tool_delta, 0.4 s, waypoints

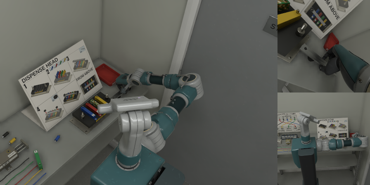R 64 1302 1231, 11 98 15, -78 -1 62, 10, tips 15 28 124, 15 61 125, 7 45 63, -10 43 56, -22 42 51. Base. Camera 1331, 9 73 68, 99 -12 0

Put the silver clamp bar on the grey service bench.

R502500506500500500490t502519494i503481493m500499500r500499500l500500500 B500500500
